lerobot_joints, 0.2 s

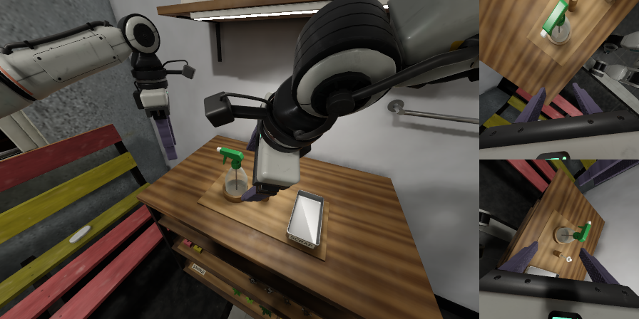R joints 151 13 -121 115 -67 43 -5, 427 37 258, 47 28 -84, 86 4 50, 108. L joints 110 43 -90 80 102 -107 -22, 512 277 239, 0 0 -100, -87 -50 0, 69. Torso joints 323. Base. Head 10 36. Camera 156 15 487, 79 14 -59, 17 -99 0
{"right_j1.pos": 151.3, "right_j2.pos": 12.7, "right_j3.pos": -120.7, "right_j4.pos": 115.3, "right_j5.pos": -67.0, "right_j6.pos": 42.6, "right_j7.pos": -5.1, "right_grip.pos": 84, "left_j1.pos": 110.2, "left_j2.pos": 43.1, "left_j3.pos": -89.8, "left_j4.pos": 79.6, "left_j5.pos": 102.3, "left_j6.pos": -106.6, "left_j7.pos": -21.6, "left_grip.pos": 54, "t1.pos": 322.7, "forward.pos": 0.0, "left.pos": 0.0, "turn_left.pos": 0.0, "pan.pos": 9.8, "tilt.pos": 36.2}

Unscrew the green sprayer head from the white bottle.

{"right_j1.pos": 153.1, "right_j2.pos": 7.1, "right_j3.pos": -128.6, "right_j4.pos": 119.3, "right_j5.pos": -81.9, "right_j6.pos": 29.9, "right_j7.pos": 23.5, "right_grip.pos": 83, "left_j1.pos": 109.4, "left_j2.pos": 37.6, "left_j3.pos": -89.3, "left_j4.pos": 76.2, "left_j5.pos": 102.3, "left_j6.pos": -105.4, "left_j7.pos": -29.0, "left_grip.pos": 51, "t1.pos": 322.6, "forward.pos": 0.0, "left.pos": 0.0, "turn_left.pos": 0.0, "pan.pos": 9.9, "tilt.pos": 36.2}
